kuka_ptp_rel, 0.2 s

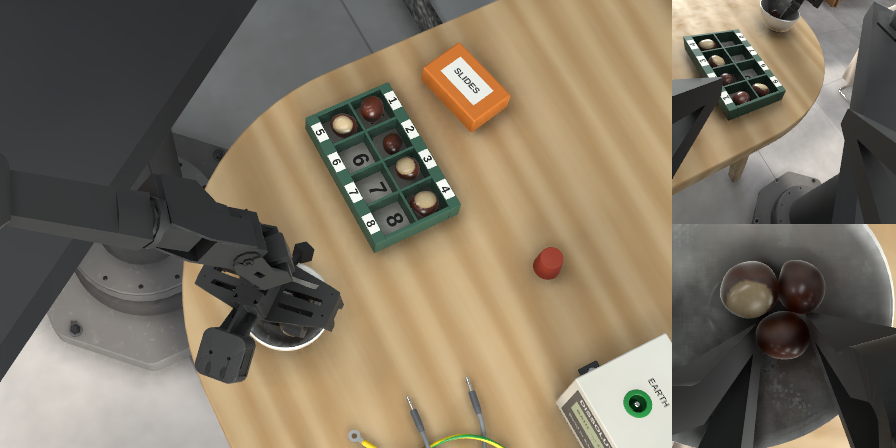R joints 36 23 106 -12 40 129, 435 -229 26, 23 1 -97, 97 9 23, 24. L joints 23 -11 137 87 49 66, 321 194 206, 18 -89 -41, -97 -22 6, 66. Camera 625 -545 1199, -16 35 -92, 88 47 3

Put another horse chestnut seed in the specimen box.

R: PTP_REL {A1 -0.37, A2 -2.96, A3 -1.67, A4 3.95, A5 3.73, A6 -5.04}
R: GRIP(20.9)
